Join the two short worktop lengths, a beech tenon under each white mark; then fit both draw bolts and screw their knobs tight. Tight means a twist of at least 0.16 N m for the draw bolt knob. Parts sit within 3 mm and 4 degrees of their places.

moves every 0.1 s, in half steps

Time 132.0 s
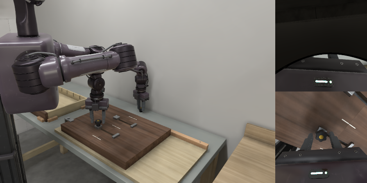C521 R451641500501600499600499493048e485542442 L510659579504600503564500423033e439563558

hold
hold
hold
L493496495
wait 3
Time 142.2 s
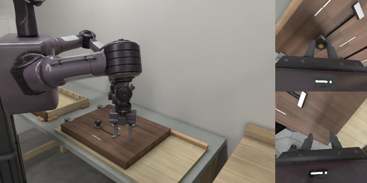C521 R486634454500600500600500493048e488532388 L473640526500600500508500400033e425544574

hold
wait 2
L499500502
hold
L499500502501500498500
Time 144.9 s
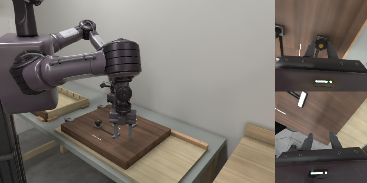C521 R486634454500600500600500493048e488532388 L473640526500600500558500581033e428530569

L502502501500616500500
L502502501501618498500e503504499
L502502501501618498500e502506501
L502502501500616500500e505508498
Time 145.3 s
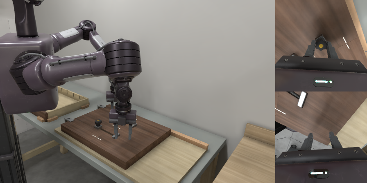C521 R486634454500600500600500493048e488532388 L473640526500600500600500507033e428530569

L500502500500608500511
L500502500501568498500
hold
hold
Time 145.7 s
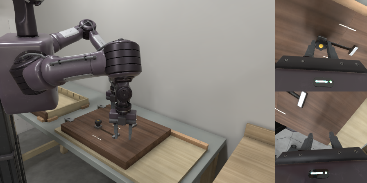C521 R486634454500600500600500493048e488532388 L473641526500600500590500457033e428529568

L500502500500502500500
hold
hold
hold
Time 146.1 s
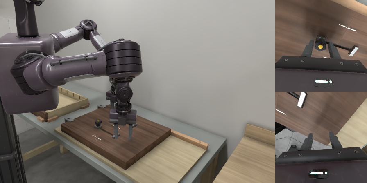C521 R487634454500600500600500493048e488532388 L474641526500600500590500456044e428530568

hold
L498498499501452498500
L498498499501402498500
L497500501500386500500
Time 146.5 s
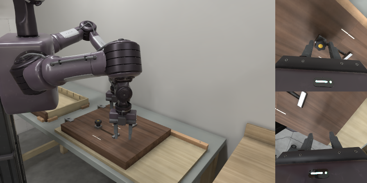C521 R486634454500600500600500493048e488532388 L473641526500600500600500491044e428532570

L497500501500386500500
L498498499500384500500
L498498499500384500500e500520504
L498498499500386500500
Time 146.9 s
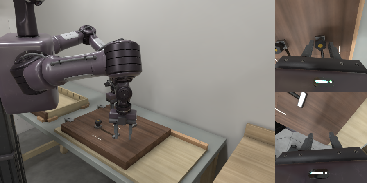C521 R486634454500600500600500493048e488532388 L473641526500600500571500570044e427538572

L498498499501386498500
L496500499501384498500
L498500499500384500500
L498498499500384500500e499516504
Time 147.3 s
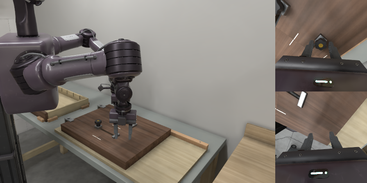C521 R486634454500600500600500493048e488532388 L473641526500600500492500600044e425543574

L498498499501384498500e499508502
L498498499501386498500e503498497
L498500499500386500500
L498500499500384500500e503512499
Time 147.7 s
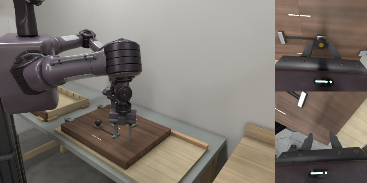C521 R486634454500600500600500493048e488532388 L474641526500600500419500558044e425544574

L498500499500384500500e503510499
L498496499500386500500e503498499
L498498499500386500500
L496500499501386498500e503502497
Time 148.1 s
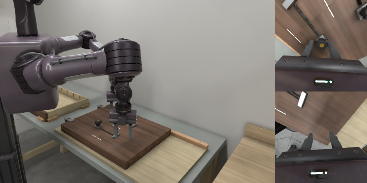C521 R486634454500600500600500493048e488532388 L474641526500600500403500475044e425545574

L496500500501384498500e500494500
L498498499500384500500
L498498499500384500482e503498499
L497498501500386500500e503496497
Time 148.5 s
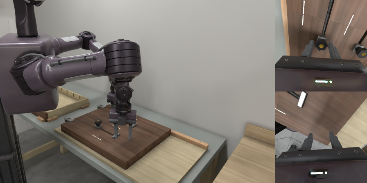C521 R486634454500600500600500493048e488532388 L473641526500600501448500415044e425545574

L498498499500394500500
L498498499500434500500
L497500501500476500500
hold
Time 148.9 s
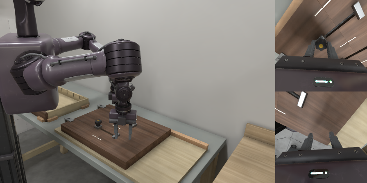C521 R486634454500600500600500493048e488532388 L473641526500600500507501400033e425547575

hold
L498500499501500498490
hold
hold
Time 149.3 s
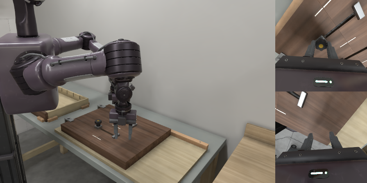C521 R486634454500600500600500493048e488532388 L473641526500600501507501400033e425547575

L499500502498548499500e501486498
L499502502498598499500
L498502499500614500500
L498502499502616501500e510480491
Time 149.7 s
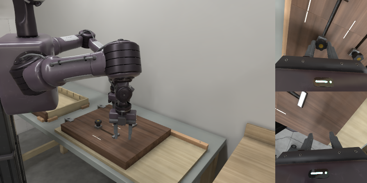C521 R486634454500600500600500493048e488532388 L473641526500600500452500412033e425544574

L499502502502616501500
L499502502502616501500
L499502502502616501500e508476490
L499502502500616500500
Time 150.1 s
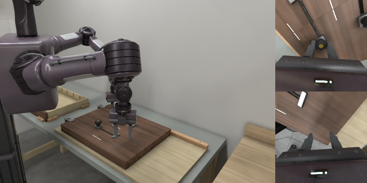C521 R486634454500600500600500493048e488532388 L473641526500600500405500469033e426539573

L499502502503616499500
L499502502503616499500e510476487
L499502502502616501500
L501502503502614501500e511474483
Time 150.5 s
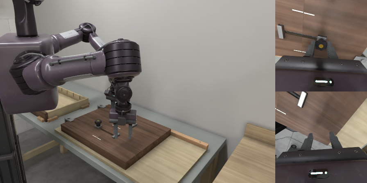C521 R486634454500600500600500493048e488532388 L473641526500600500422500562033e427534571

L500502500502616501500
L500502500502616501500e507492492
L502502501502616501500
L502502501502616501500e509504495
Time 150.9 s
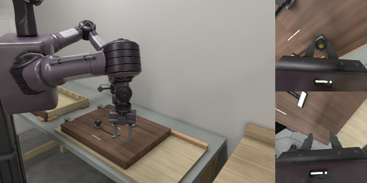C521 R486634454500600500600500493048e488532388 L473641526500600499497501600033e428530569

L502500501503616499500
L502500501503616499500e506506496
L502500501503616499500
L502500501503616499500e506504496
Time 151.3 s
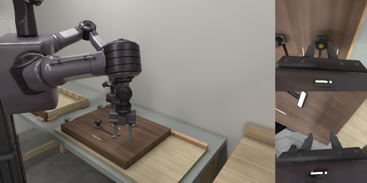C521 R486634454500600500600500493048e488532388 L473641526500600500575500566032e428530569

L502500501503616499500
L502500501500616500500e506506496
L502500501500616500500
L500500500502608501511
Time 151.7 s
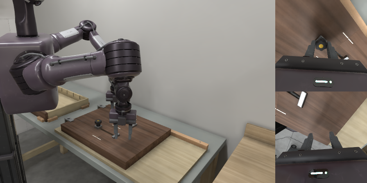C521 R486634454500600500600500493048e488532388 L473641526500600500599500485032e428530569

L500500500503566499500
L500500500501524498500
L500500500500504500500
hold
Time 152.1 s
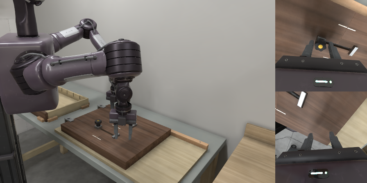C521 R486634454500600500600500493048e488532388 L474641526500600500590500456043e428528567

hold
L496498499500452500500
L496498499500402500500
L497500501500386500500
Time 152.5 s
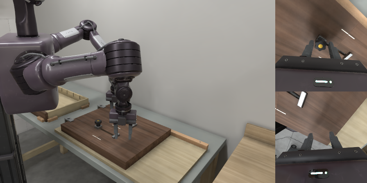C521 R486634454500600500600500493048e488532388 L473641526500600500600500491043e428531569

L497500501500386500500
L498498499501384498500
L498498499501384498500
L498500499500386500500e500520504
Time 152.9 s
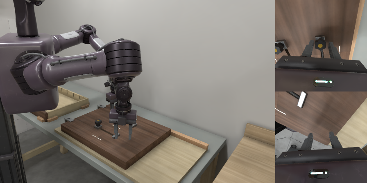C521 R486634454500600500600500493048e488532388 L474641526500600500571500570043e426537572

L498500499500386500500
L496498499500386500500
L498498499500384500500
L498498499500384500500
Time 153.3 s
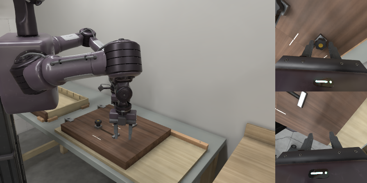C521 R486634454500600500600500493048e488532388 L474641526500600500492500600043e426542574

L498500499500384500500e499518504
L498500499501384498500
L498498499501386498500e499510502
L498498499500386500500e503496499
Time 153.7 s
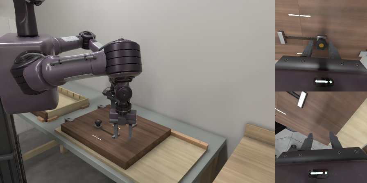C521 R486634454500600500600500493048e488532388 L474641526500600500418500558043e425545575

L497498501500384500500
L498498499500384500500e503506497
L498500499500386500500e507496494
L498498499500386500500
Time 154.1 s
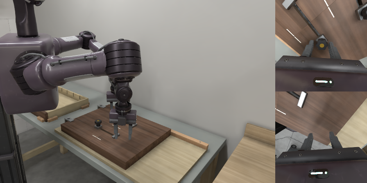C521 R486634454500600500600500493048e488532388 L474641526500600500401500485043e425545574

L498498499500386500500e503500499
L496500500500384500500e503494497
L498498499501384498483
L498498499500386500500e503500497
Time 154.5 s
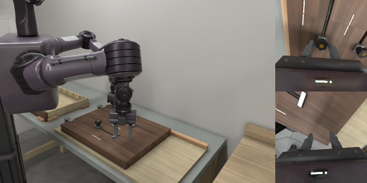C521 R486634454500600500600500493048e488532388 L474641526500600501457501410043e425546575

L498498499500392500500e507494494
L498498499500432500500
hold
hold
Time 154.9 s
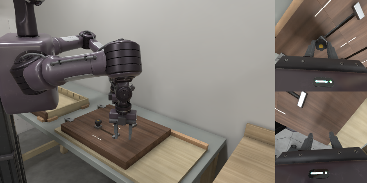C521 R486634454500600500600500493048e488532388 L474641526500600500507500400032e425545574

hold
L497500501500500500491
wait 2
L498500499501548498500
L498502499500596500500e507484494
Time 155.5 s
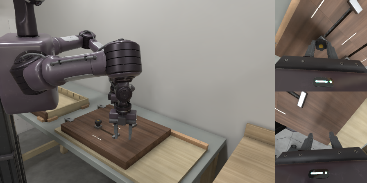C521 R486634454500600500600500493048e488532388 L473641526500600501483501402032e425545574

L497502501500614500500
L497502501500616500500
L497502501502616501500e508476490
L499502502502616501500
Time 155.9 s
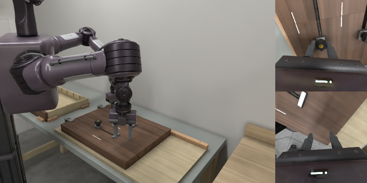C521 R486634454500600500600500493048e488532388 L473641526500600499413500450032e426540573

L499502504502614501500
L499502504503614499500e509478489
L500502504503616499500
L501502503503616499500
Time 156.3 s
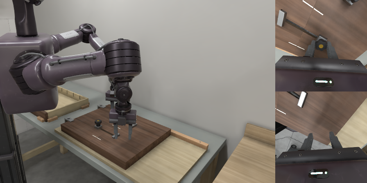C521 R486634454500600500600500493048e488532388 L473641526500600499403500524032e427535571

L501502503503614499500e511474483
L503502503503614499500
L503502503502616501500e508492490
L504502501502616501500
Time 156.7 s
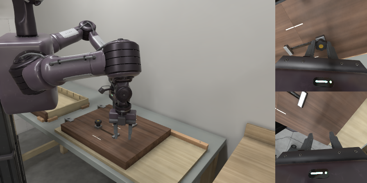C521 R486634454500600500600500493048e488532388 L473641526500600499466501594032e427531569

L501502503503616499500e506504496
L502502501503616499500
L504502501502614501500e506500496
L504502501502614501500
